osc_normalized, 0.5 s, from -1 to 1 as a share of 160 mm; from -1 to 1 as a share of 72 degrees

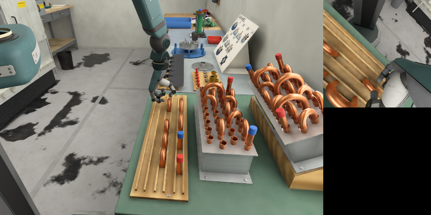R 561 71 35, 50 -33 -80, -67 44 -60, 14, tips 17 27 106, 18 67 108, 7 43 74. Base. Camera 194 -584 468, 39 75 -53, 89 -46 -1

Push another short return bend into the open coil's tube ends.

[0.044, -0.028, -0.076, 0.000, 0.000, 0.000, 0.92, 0.000, 0.032, 0.000, 0.006, -0.059, 0.001, 0.000, 0.000, 0.000, 0.000, 0.000, 0.000]
